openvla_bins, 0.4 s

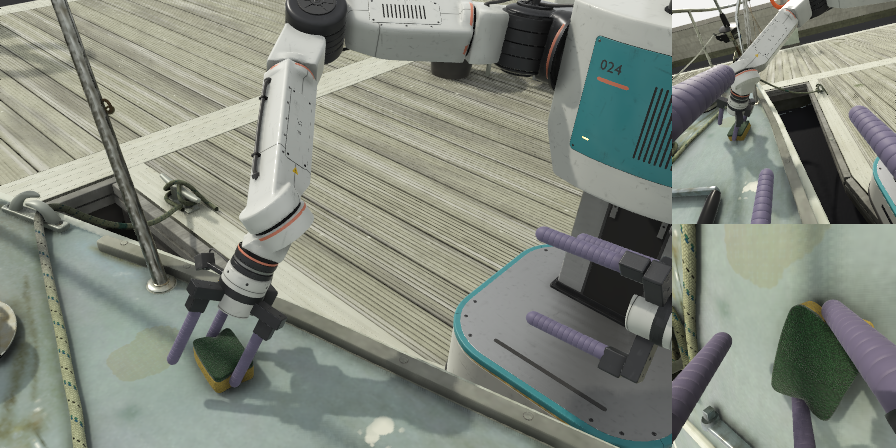R -192 200 903, -45 86 23, -11 -32 94, 94. L 250 48 688, -68 -34 65, 73 -40 56, 116. Camera 1193, 0 -82 -57

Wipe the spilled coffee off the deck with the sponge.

129 126 127 128 128 128 254 128 128 128 128 128 128 255
